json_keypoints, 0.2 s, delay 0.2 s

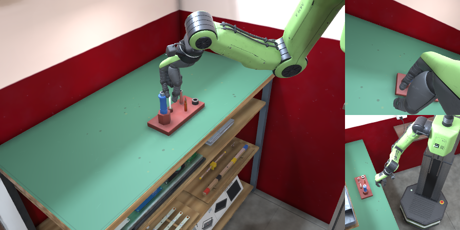R 416 -310 213, 7 16 -99, 46 -88 -11, 9, tips 15 30 124, 15 64 125, 6 44 75, -10 40 66. Base. Camera 469 439 680, -6 -81 -58, -99 11 -5
{"arm": {"points": [407.6, -328.9, 331.0, 409.1, -297.2, 214.4, 422.5, -323.0, 211.2], "thumb": [14.8, 29.8, 124.4], "index": [15.3, 64.1, 125.4], "middle": [6.1, 43.9, 74.7], "ring": [-10.2, 40.3, 66.4]}, "base": [0.0, 0.0, 0.000]}

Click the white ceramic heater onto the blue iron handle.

{"arm": {"points": [363.9, -386.2, 312.1, 387.8, -362.8, 195.9, 391.5, -391.9, 194.5], "thumb": [14.8, 29.5, 124.5], "index": [15.0, 64.6, 125.5], "middle": [6.0, 43.8, 74.9], "ring": [-10.2, 40.3, 66.7]}, "base": [0.1, 0.0, 0.000]}
